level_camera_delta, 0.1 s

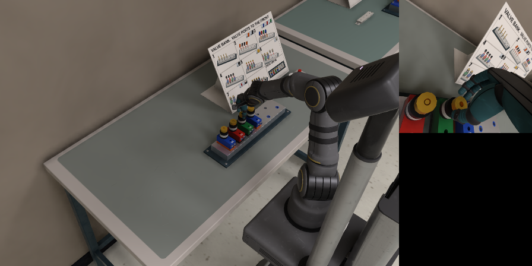R 162 1050 1141, 0 100 0, -20 0 98, 26, tips 10 18 105, 20 57 105, 5 56 105. Base. Camera 1173, 0 71 70, 100 0 0

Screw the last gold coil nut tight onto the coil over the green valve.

R486501519500501500508t502497499i500506500m500507500
